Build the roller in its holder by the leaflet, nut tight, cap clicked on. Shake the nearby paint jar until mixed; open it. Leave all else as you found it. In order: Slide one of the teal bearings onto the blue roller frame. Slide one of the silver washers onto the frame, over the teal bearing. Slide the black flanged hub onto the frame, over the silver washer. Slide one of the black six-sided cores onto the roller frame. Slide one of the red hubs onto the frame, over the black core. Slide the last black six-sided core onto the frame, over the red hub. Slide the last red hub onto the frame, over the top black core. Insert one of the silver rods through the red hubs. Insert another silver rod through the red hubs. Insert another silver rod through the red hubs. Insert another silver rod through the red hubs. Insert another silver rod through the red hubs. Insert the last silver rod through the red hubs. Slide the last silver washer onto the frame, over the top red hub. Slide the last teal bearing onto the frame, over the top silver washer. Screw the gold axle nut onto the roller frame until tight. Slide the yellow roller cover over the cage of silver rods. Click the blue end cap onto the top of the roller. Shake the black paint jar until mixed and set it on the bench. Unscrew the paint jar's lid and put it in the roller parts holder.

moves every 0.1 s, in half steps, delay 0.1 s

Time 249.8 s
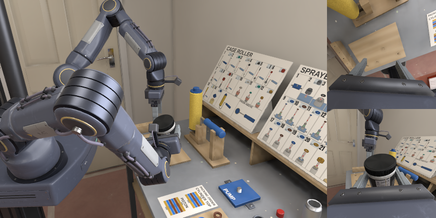C524 R502603443516500599596477484071e469538348 L492613487500600500486500401084e448512536

R498496501492500450500
R498496501484500401500
R497498500482500383500
R497498500480500384500
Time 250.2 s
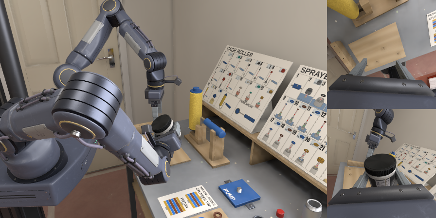C524 R502603444516500599582444487071e469540346 L492613487500600500486500401084e448512536

R497498500480500384500e494514485
R497498500482500383500
R497498500481500382500
R497498500481500382500
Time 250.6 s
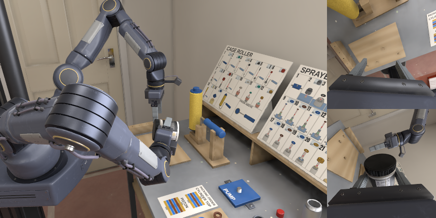C524 R502603444516500599509400499071e467543342 L492613487500600500486500401084e448512536

R497496500481498386500
R498496501482500383500
R498498501481500382500
R497498500483500399500e490526482
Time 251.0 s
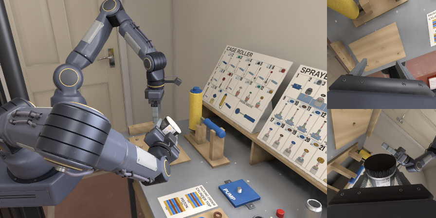C524 R502603444516500599429431512071e465549336 L492613487500600500486500401084e448512536

R497498500497500478500
R498498501513500567500
R498498501519500611500
R498498501518500617500
